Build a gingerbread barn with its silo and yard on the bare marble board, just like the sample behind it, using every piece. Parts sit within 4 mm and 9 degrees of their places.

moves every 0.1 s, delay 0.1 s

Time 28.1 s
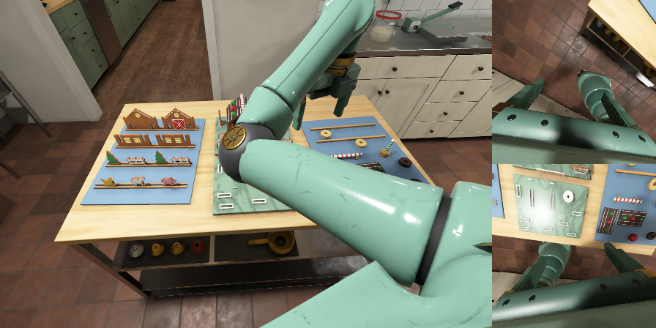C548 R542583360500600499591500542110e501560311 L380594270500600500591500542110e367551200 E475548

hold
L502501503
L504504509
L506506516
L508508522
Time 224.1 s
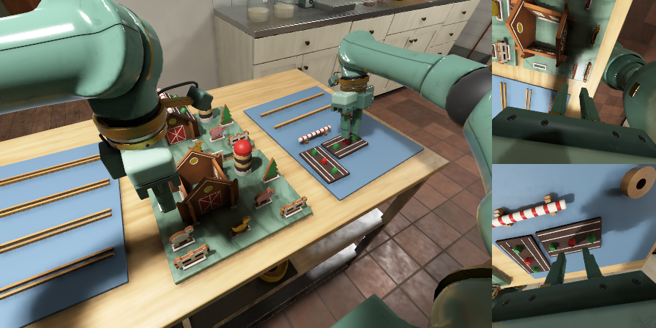C546 R575603379517594471586501551032e589543326 L468571302499600500548500412023e407521265 E472546

hold
hold
R499499499
hold
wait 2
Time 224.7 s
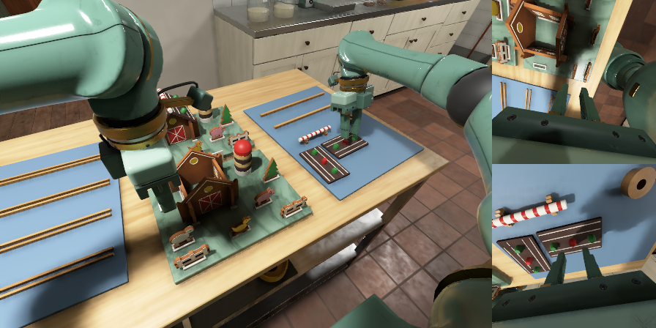C546 R575603378517594471586501551032e589543326 L468571302499600500548500412023e407521265 E472546

R500507499499500499496
R500515499498500498500
R500517500
R499514500
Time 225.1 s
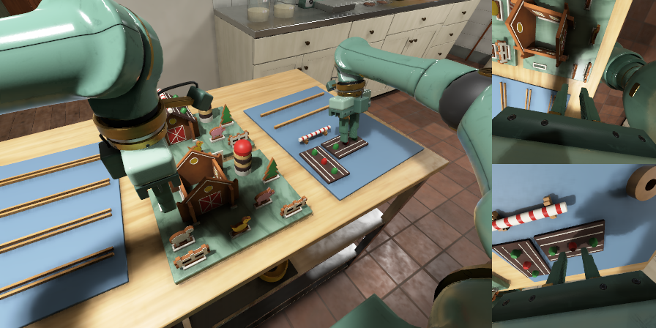C546 R575607378518593469586500551028e588544327 L468571302499600500548500412023e407521265 E472546

R500507499
R500502499
R500500500500500500497
hold
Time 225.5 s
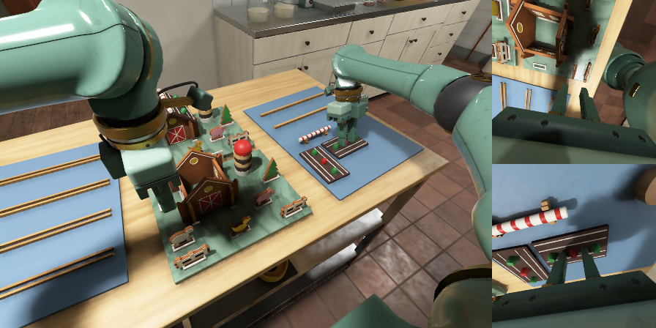C546 R575610378518593469586500551027e587546327 L468571302499600500548500412023e407521265 E472546

R500500499500500500496
hold
R501499499500500500496
hold
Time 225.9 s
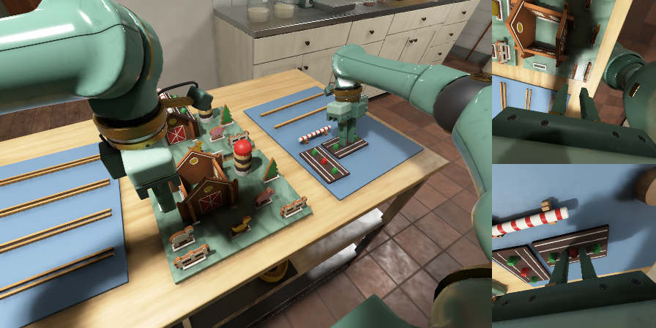C546 R575610378518593469586500551017e587546327 L468571302499600500548500412023e407521265 E472546

R500500500500500500496
hold
hold
R500500499500500500496
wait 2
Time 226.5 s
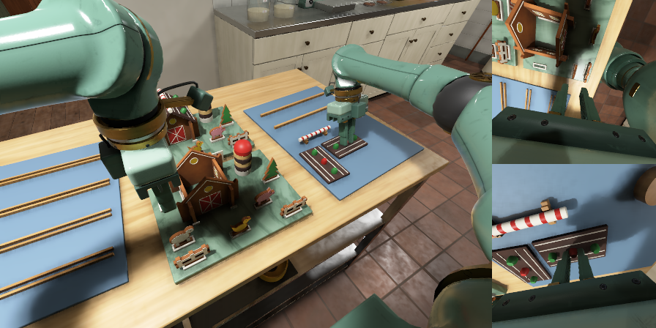C546 R575610378518593469586500551015e587546327 L468571302499600500548500412023e407521265 E472546

R499491499
R497481498501498501500
R490471496503493502500
R482464492505488503500
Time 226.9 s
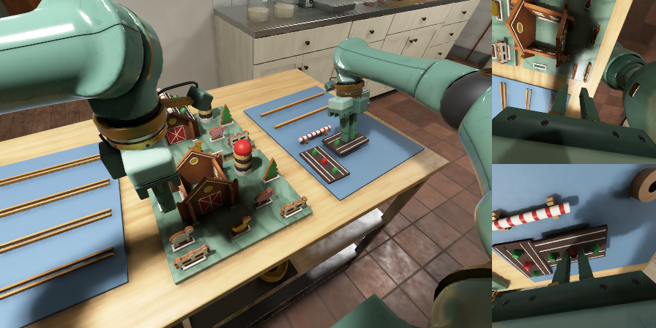C546 R574605378518594471584500554015e588544327 L468571302499600500548500412023e407521265 E472546

R471460488506481506500
R462461484507476508500
R456465482508473509500
R454469481507472511500
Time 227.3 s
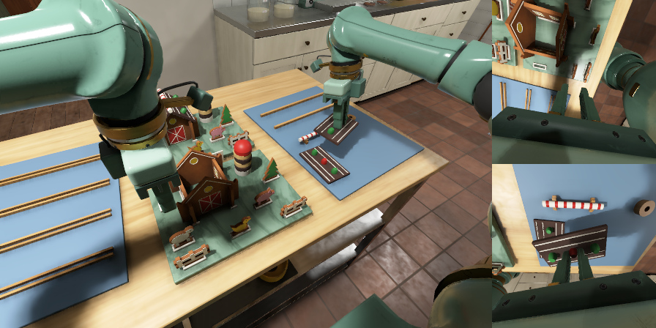C546 R560589373516598487564500577014e595538323 L468571302499600500548500412023e407521265 E472546

R450472479506470513500
R448474478505470513500
R446477476503469514500
R445481475502470514500
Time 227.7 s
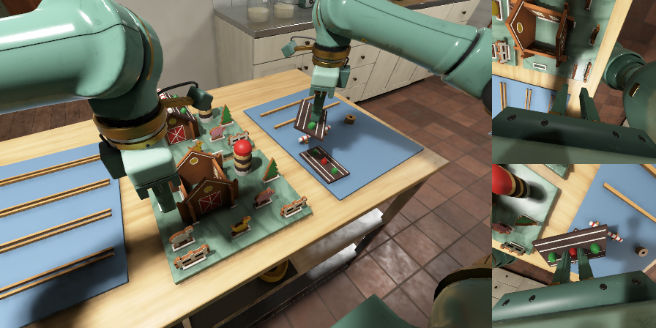C546 R539577364501600500525500597014e596536322 L468571302499600500548500412023e407521265 E472546

R445485474501471514500
R444487473499471514500
R444493472498472514500
R444499471497474513500
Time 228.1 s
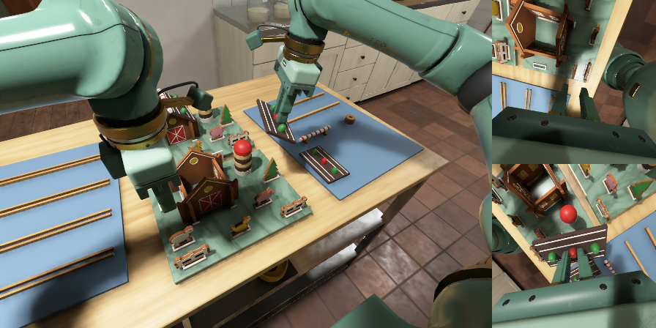C546 R512571351479598495477500597014e587538327 L468571302499600500548500412023e407521265 E472546

R447508472497478510500
R452515474497483508500
R462522479498490505500
R473524485
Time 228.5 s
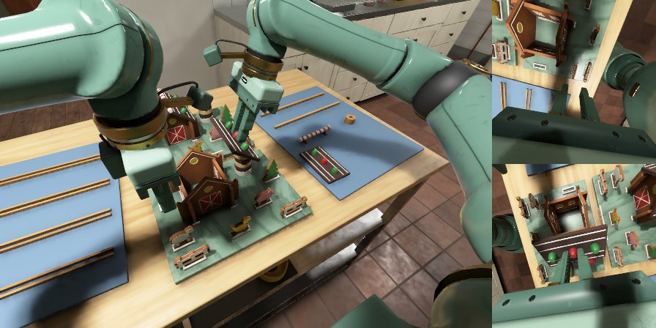C546 R493576342471595485454500589014e578543331 L468571302499600500548500412023e407521265 E472546

R483521490499499501500
R489514494
R494506497
hold
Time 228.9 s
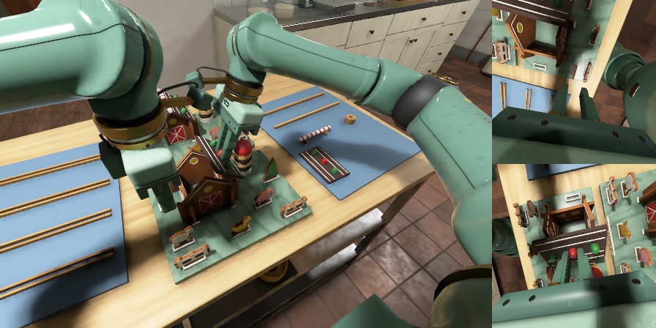C546 R487584338470594483452500588014e572548332 L468571302499600500548500412023e407521265 E472546

R500500499
hold
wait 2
R500500499
R498501499
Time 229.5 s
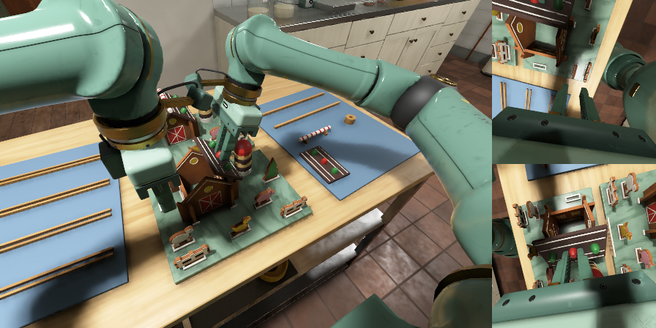C546 R486584338470594483452500588014e572549332 L468571302499600500548500412023e407521265 E472546

R497503498
R497503498
R498503498
R498503498
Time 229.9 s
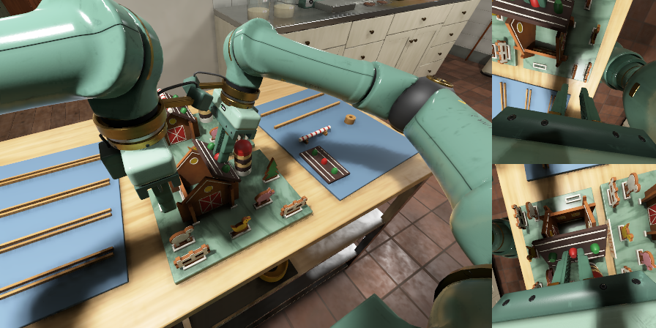C546 R485585337470594483452500588014e571550332 L468571302499600500548500412023e407521265 E472546

R497503498499500500500
R497503498
R497503498
R497503498
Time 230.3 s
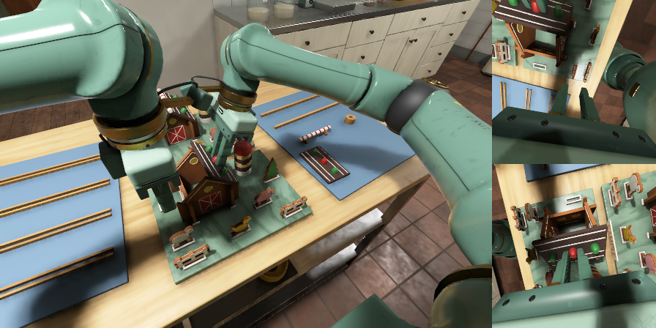C546 R484587337470594483452501588014e570551332 L468571302499600500548500412023e407521265 E472546

R498503498
hold
hold
hold
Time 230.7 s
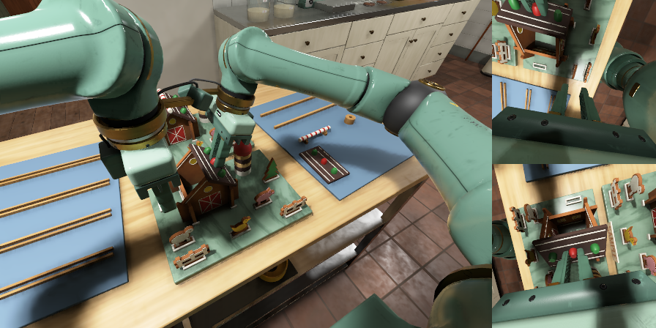C546 R483588337470594483452501588014e569551332 L468571302499600500548500412023e407521265 E472546

R500499500
hold
hold
hold
R500500499500500500514
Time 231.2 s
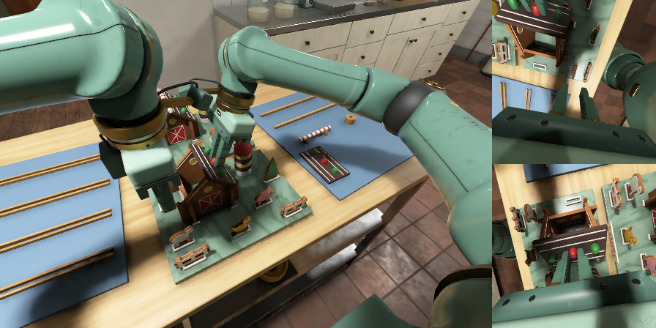C546 R483587337470594483453501588014e569551332 L468571302499600500548500412023e407521265 E472546

hold
hold
hold
hold
R503496501
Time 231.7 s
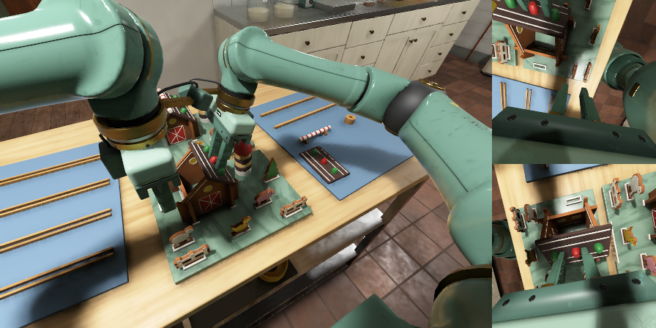C546 R483587337470594483453501588028e569551332 L468571302499600500548500412023e407521265 E472546

R508491503
R518483507
R528477512
R539478516
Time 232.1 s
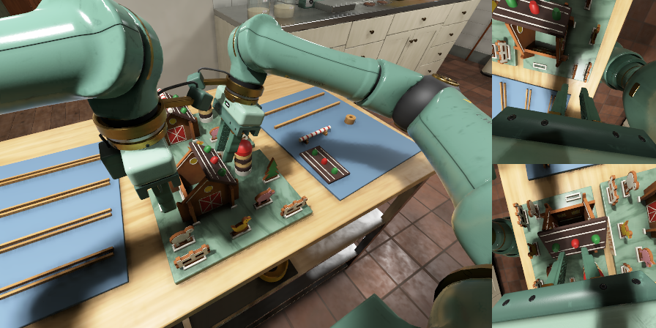C546 R491581340470594483452501588028e575547332 L468571302499600500548500412023e407521265 E472546

R548485517500501500503
R553493517
R555499517
R555505517
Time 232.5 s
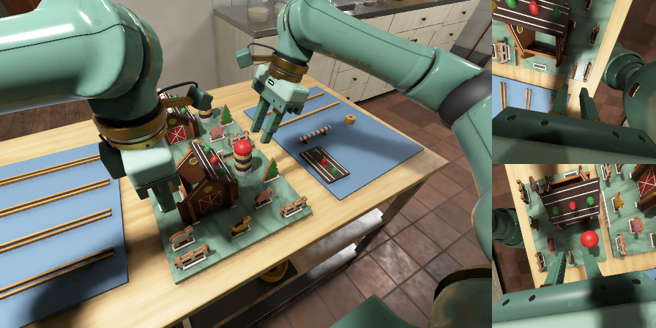C546 R510577347469594483453501588031e588545327 L468571302499600500548500412023e407521265 E472546

R555510516501500499500
R554515515
R553520515
R548526514500501500500
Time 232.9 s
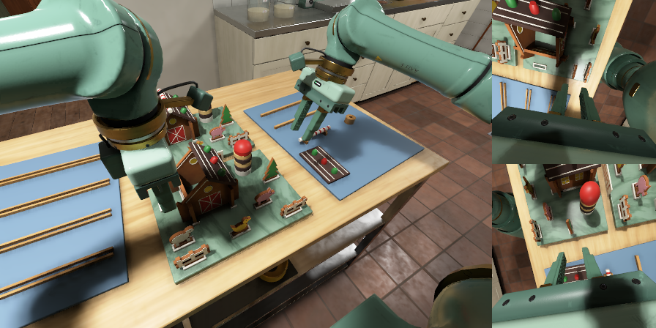C546 R533582354470594484453500588031e603544317 L468571302499600500548500412023e407521265 E472546

R543530512
R533532509
R524532506
R513526503
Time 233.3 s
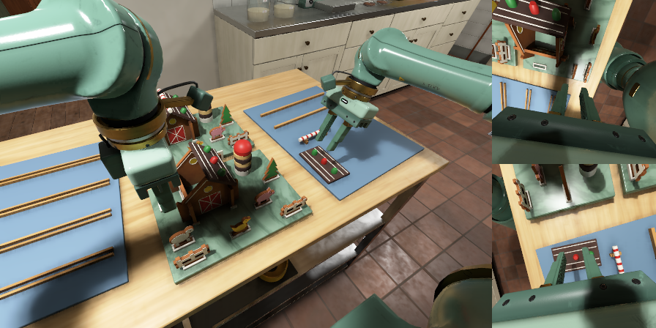C546 R550596358469594484454500589031e611545310 L468571302499600500548500412023e407521265 E472546

R505518501
R502510500
hold
hold
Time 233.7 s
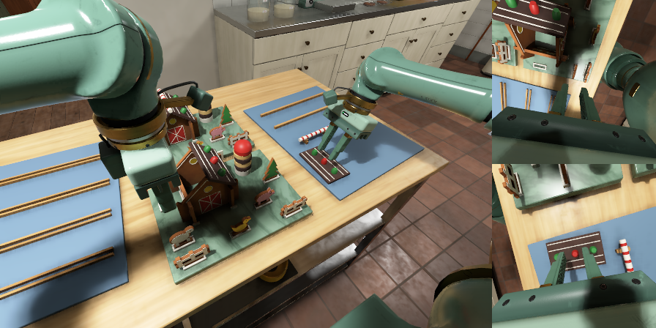C546 R553603359469594484454500589031e611546309 L468571302499600500548500412023e407521265 E472546

R498507499500500500496
R498515498
R499517499
R499513499
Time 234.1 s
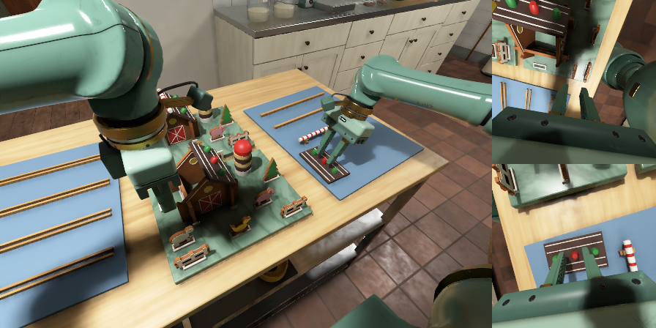C546 R552607359469594483454501589031e611547309 L468571302499600500548500412023e407521265 E472546

R499508499
hold
R500499500500500500497
hold
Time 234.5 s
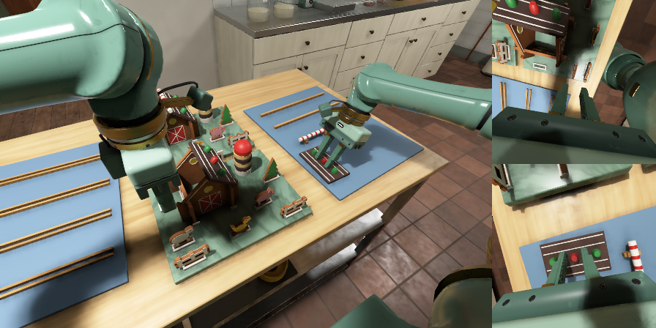C546 R552610359469594484454501589025e611548309 L468571302499600500548500412023e407521265 E472546

R500499499500500500496
hold
R500500499500500500496
hold
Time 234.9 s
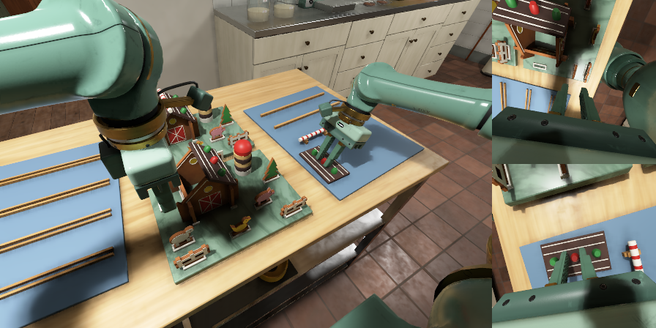C546 R552610358469594484454501589017e611548309 L468571302499600500548500412023e407521265 E472546

R500499500500500500496
R500499500
R500499500500500500496
hold
hold
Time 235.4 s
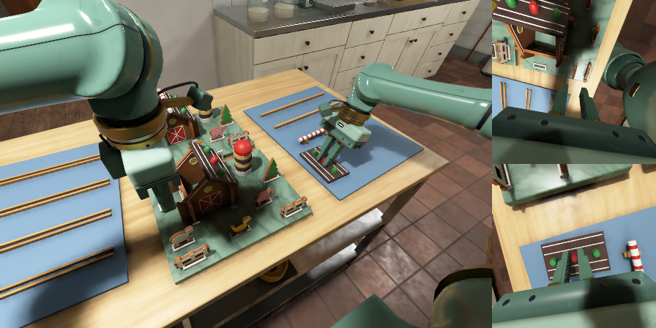C546 R552610359470594483454501589015e611548309 L468571302499600500548500412023e407521265 E472546

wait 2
E508499
E531495
E564491
E595486
E614484
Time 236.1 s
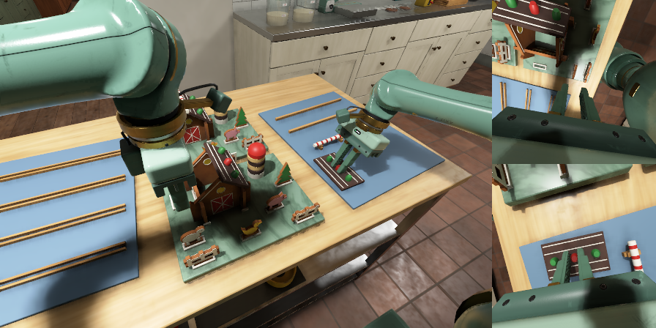C545 R566610352468594487464501593015e619548296 L476571305499600500538500407023e411521274 E478545

E614484
E596487
E563491
hold
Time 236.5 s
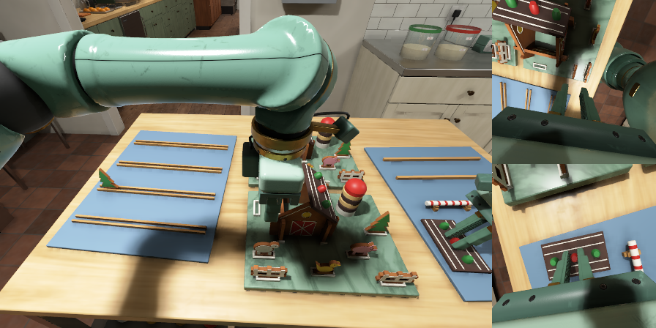C542 R614612307465594503510501599015e636550234 L513573306499600500491500400023e441523309 E505541

hold
hold
hold
hold
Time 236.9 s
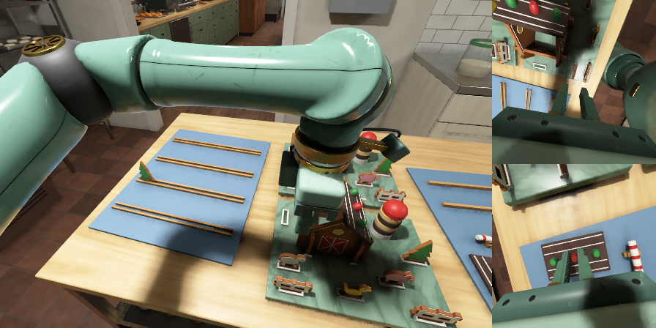C541 R622612294466594507522501598015e635550218 L521573304499600500480500402023e451523315 E511540

hold
R499491499 L492500502
R499481499 L482500504
R497470500500500499500 L470499506
R494463501 L461499509
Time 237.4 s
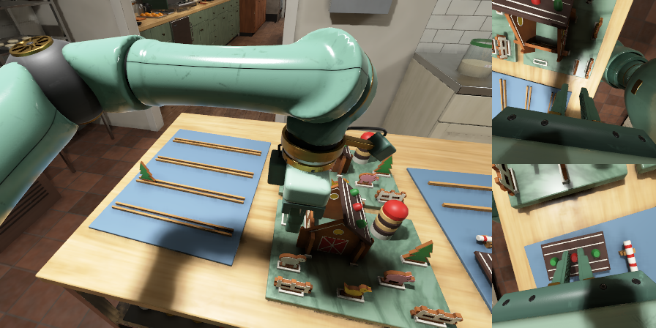C541 R621605294467594507522500598015e635548217 L514573306499600501480500402023e443523315 E511540

R483461504499500497500 L453499511
R471462509498500495500 L447499512499500500500
R460465513498499493500 L444499513e445509492
R453471515498499493500e496496533 L445500513
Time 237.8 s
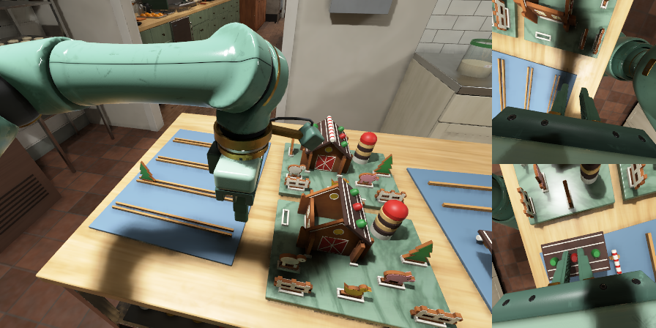C541 R613590297472596506522501598015e635547220 L495573311500600500480500402023e426524315 E511540

R450476515498500492500 L447500513
R449478515498500491500 L449499512
R448481516498500491500 L455499510
R448484517498500491500 L464500508
